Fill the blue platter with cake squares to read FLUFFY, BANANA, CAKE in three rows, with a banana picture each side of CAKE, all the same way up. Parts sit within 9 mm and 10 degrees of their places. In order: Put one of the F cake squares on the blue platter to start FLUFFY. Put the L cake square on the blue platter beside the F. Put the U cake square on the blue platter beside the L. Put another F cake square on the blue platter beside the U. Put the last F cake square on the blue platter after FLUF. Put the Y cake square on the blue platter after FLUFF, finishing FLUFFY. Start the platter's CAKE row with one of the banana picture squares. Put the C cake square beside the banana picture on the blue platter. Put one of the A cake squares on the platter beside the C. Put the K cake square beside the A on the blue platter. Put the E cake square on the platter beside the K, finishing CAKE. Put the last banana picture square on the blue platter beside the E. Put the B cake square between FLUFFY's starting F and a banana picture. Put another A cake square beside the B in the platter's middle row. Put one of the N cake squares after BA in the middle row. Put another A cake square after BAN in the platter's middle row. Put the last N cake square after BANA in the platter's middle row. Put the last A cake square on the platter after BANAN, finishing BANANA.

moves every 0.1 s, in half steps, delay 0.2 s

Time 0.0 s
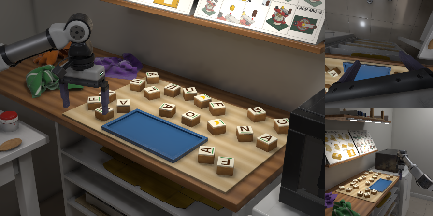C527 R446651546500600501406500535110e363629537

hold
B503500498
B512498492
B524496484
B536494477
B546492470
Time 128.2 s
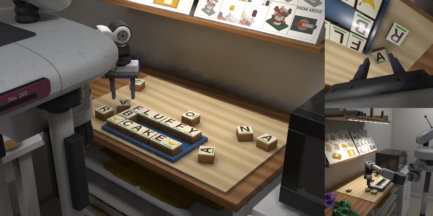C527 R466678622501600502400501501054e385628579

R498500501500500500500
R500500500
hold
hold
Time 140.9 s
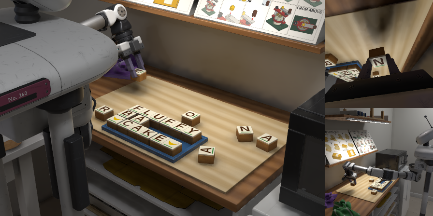C527 R479671650532590472568499573039e409627593

R518500386500572500500
R518500386500572500500e495502498
R518500386498572501500e504504503
R519500388498572501500e511482499
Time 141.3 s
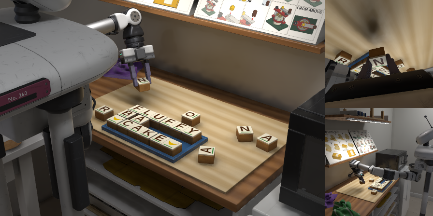C527 R483671626513591460596499529039e406627592

R521500387500570500500e517468498
R519500388500570500500e523474501
R517500393498566501500
R518500402498560501500
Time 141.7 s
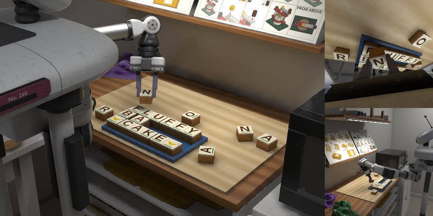C527 R486671602490591459597500477039e410622591

R514500420498550501500
R510500442498536501500
R506500465497522499500
R504502482499512498500
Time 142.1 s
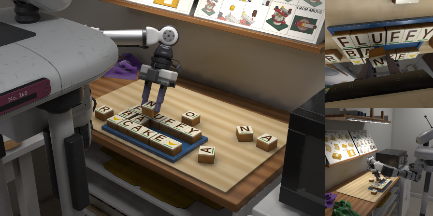C527 R489671583473590466580501440039e416621593

R502502492
hold
R500500500
hold
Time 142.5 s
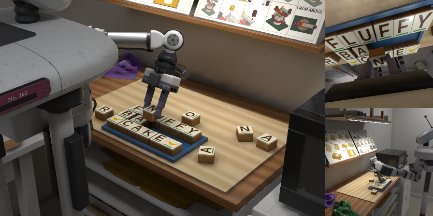C527 R490671579471590468575501434039e417621593

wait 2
R500512500
R499528498
R499544498
R500550500
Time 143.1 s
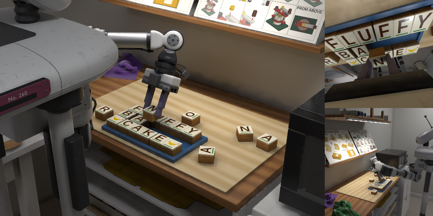C527 R490672579471590468575501434039e416622594

R496546502e503504501
R494536506e500486496
R492522506e497486495
R492510506500500500509e496494497
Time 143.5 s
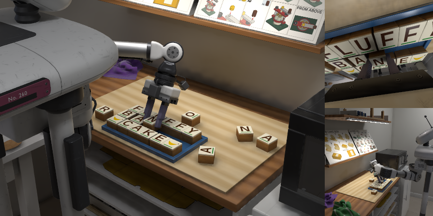C527 R490682579471590468575501434039e416625594

R496504505
hold
hold
R500500500
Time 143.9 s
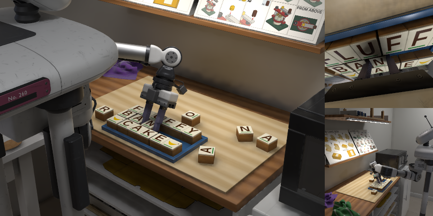C527 R488685581471590468575501434039e415623594

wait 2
R500490500
R500480500
R500468500
R502462499500502500500
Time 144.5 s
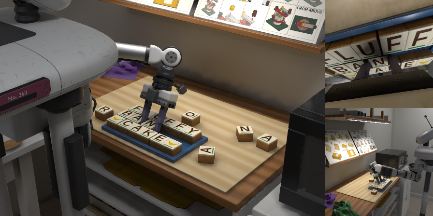C527 R488684581471590468575501434048e415623594

R510460493500506496500
R520464482500514491506
R538476466501524486500
R554488453504536478500
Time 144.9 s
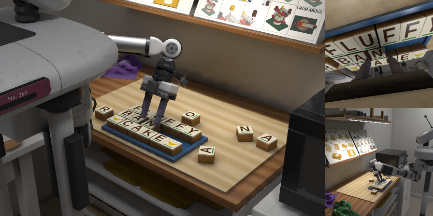C527 R489677580472591469574500433048e416619593

R573496441505546472500
R583500430507554471500
R590502422509560470500
R592506421512562471500
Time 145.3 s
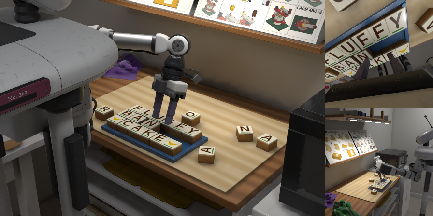C527 R502673569480596479549491413054e427620595

R587512426512560475500
R579518432513556477500
R564522445511544483500
R546520459509532488500
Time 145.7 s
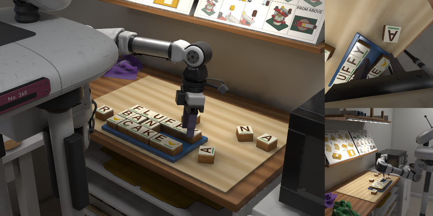C527 R521675552493600494505494400054e447621596

R528514476505520493500
R514508488503510496500
hold
R502500499
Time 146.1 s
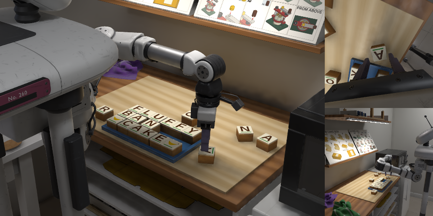C527 R530679545499600500484500401054e455621595

R500500500500500500500
R500500500
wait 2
R500508500
R500518500
R500532500
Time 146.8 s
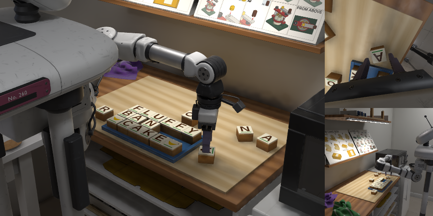C527 R530679544500600501482501402054e456622595

R500540500500500500497
R500534500
R500522500
hold
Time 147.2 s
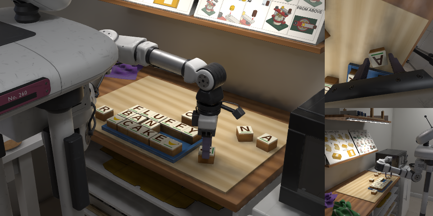C527 R530686544500600501482501402054e456625596

R500502500500500500496
R500500500
R500500500500500500497
hold
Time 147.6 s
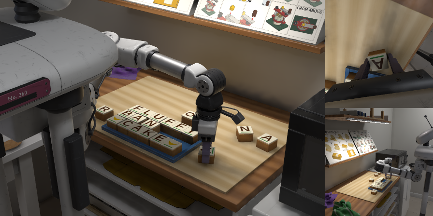C527 R530688544500600500482500402050e456625596

R500500500500500500497
hold
R500500500500500500497
hold
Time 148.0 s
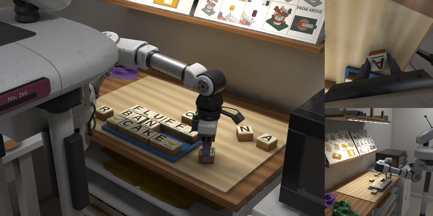C527 R530688544500600500482500402044e456625596

hold
R500500500500500500497
hold
hold
hold
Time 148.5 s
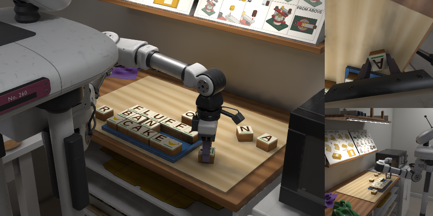C527 R530688544500600500482500402041e456625596

R500494500
R500484500500500500497
R499470503500500500496
R498458501500502500509
R497450504500508500497
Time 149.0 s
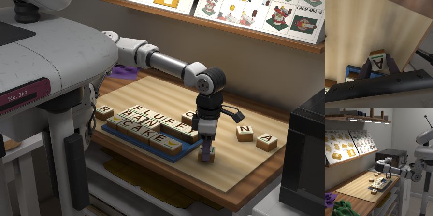C527 R530686544500600501482501402039e456625596

R491450509500518500496e486490499
R483458516500532500509e478504505
R475468520500546500500
R470480528500560500497
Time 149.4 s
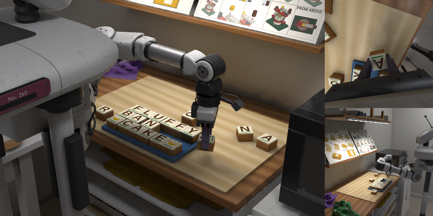C527 R529676546500600501473501404038e453622596

R465488532500568500500
R462496534500574500500
R460500535500578500500e448518505
R461500537501580502500e446506502
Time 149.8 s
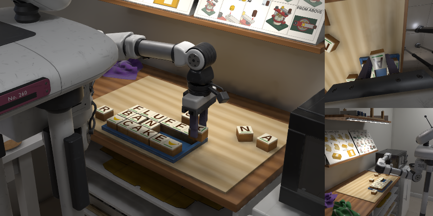C527 R522672552501600501433501425037e444628598

R460498535501580502500e442494497
R460500535500578500496e441498495
R461500537500578500509e444508496
R461500537500578500500e442502493
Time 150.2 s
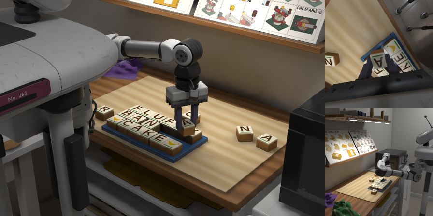C527 R515672559500600501405501468036e435628598

R460500535500578500497e445502491
R462500534501574502496e446492488
R465500532501568502509e453498489
R472502524500554500500e464510492
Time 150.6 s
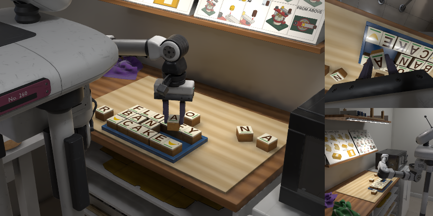C527 R506672566501600501403501525034e422629597

R480504518500540500500e474506494
R488504511500526500500e482488492
R494502506500514500500e486482491
Re493488495
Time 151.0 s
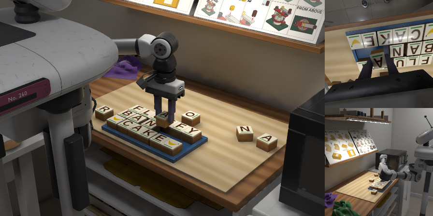C527 R500672572500600501422500563035e413629594

hold
hold
R500500500
hold
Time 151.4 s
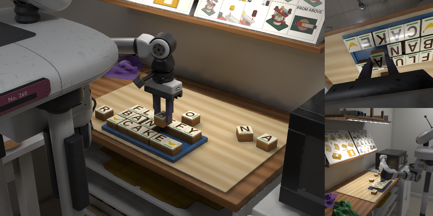C527 R499672573500600501425500566035e412627594

hold
R500510500
R500522500
R500538500
R498548501
R496546502
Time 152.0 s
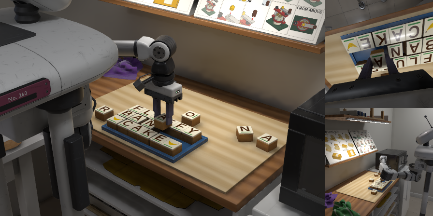C527 R499677573500600501425500566035e412629594

R495536503
R493522504
R494512506503500501513
hold
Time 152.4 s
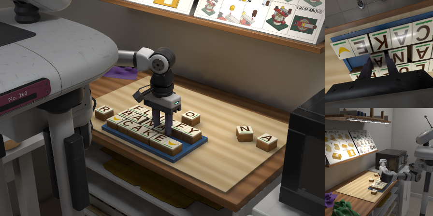C527 R498685573500600500425500566035e410633594

R499502503500500500500
hold
hold
hold
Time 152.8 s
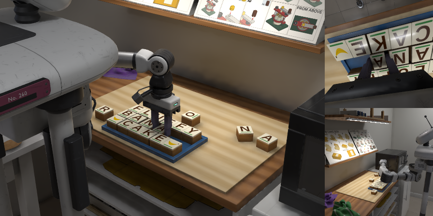C527 R498685574500600501425500566048e410634594

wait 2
R500492500
R500482500
R500468500
R502460499
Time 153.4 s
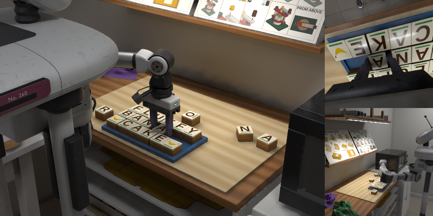C527 R498684574500600501425500566048e410633594

R511458499500496500500
R525464500500490500506
R548476501500484500500
R569488502500478500500
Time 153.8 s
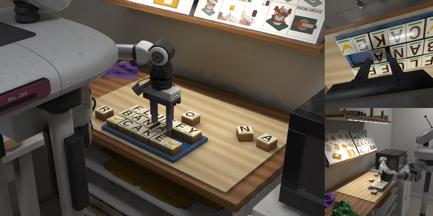C527 R499677574501600501424500565048e411629594

R590496502500472500500
R603500501500466500500
R612500501500464500500
R614500500500462500500
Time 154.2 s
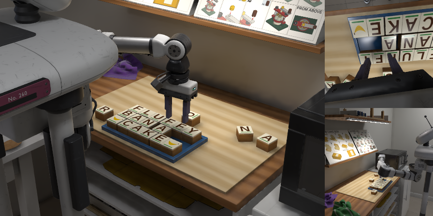C527 R513674574500600501415500552048e425624596

R615502502501462497500
R615506502501462497500
R608512503501464497500
R598518502502468499500
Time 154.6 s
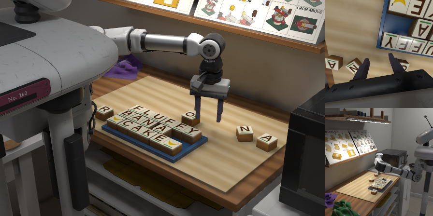C527 R537673574500600501404500527054e449621596

R580522500502474499500
R559522500502480499500
R535516502499488498500
R519508501499494498500
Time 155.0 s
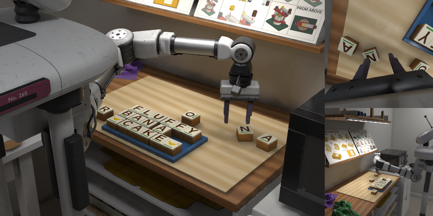C527 R559677574500600501400500502054e471623591

hold
hold
hold
hold
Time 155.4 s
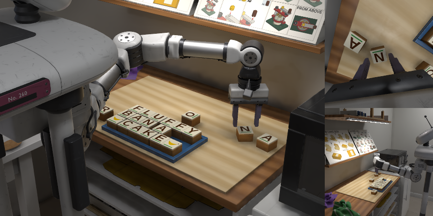C527 R563678574501600501400501497054e473624590

hold
R501510502
R499520503
R498534501
R498540501502500499497
